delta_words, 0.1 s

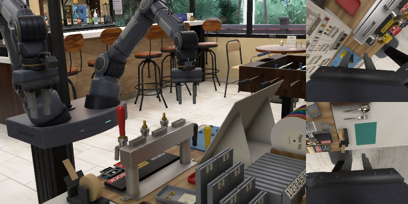R -319 268 965, 0 100 0, -64 0 -77, 30. L 113 350 1336, 0 100 -1, -100 0 9, 41. Base. Camera 579, -1 25 97, 100 4 0

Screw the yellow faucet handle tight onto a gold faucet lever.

R right 0 tipaway 0 L right 44 down 39 away 37 ccw 25
